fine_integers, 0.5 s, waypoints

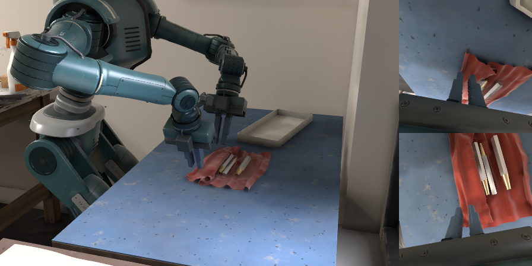R 340 -278 39, 9 41 -91, 98 -21 0, 13. L 381 -108 40, -10 -43 -90, 98 -19 -1, 11. Base. Camera 502 -1342 475, -13 94 -32, 99 15 1
34002,-27764,3895,-22004,-17739,-4870,1265,38122,-10765,3991,21711,17895,-5195,1130,0,0,0

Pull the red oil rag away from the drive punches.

32560,-27492,1523,-22020,-17748,-4862,715,36755,-10411,1393,21708,17889,-5203,669,-17,-2,-2
